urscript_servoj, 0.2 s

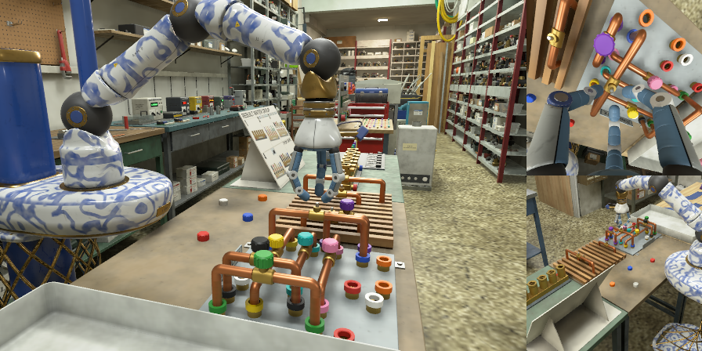R joints -18 47 -34 74 25 66 72, 622 -26 126, 1 -3 -100, 0 -100 3, 31, tips 0 -27 146, 19 11 147, -19 11 146. Torso joints 592. Base. Camera 738 -719 338, -30 92 -24, 95 31 -1
servoj([-0.3125, 0.8204, -0.6005, 1.2896, 0.4400, 1.1538, 1.2652])
rq_move(199)
set_thumb([0.000, -0.027, 0.146])
set_index([0.019, 0.011, 0.147])
set_middle([-0.019, 0.011, 0.146])
set_torso([0.592])
set_base([0.000, 0.000, 0.0000])

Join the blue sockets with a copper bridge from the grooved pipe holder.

servoj([-0.3022, 0.8247, -0.5900, 1.2882, 0.4535, 1.1559, 1.2569])
rq_move(214)
set_thumb([0.000, -0.023, 0.146])
set_index([0.015, 0.008, 0.147])
set_middle([-0.015, 0.009, 0.146])
set_base([0.000, 0.000, 0.0004])
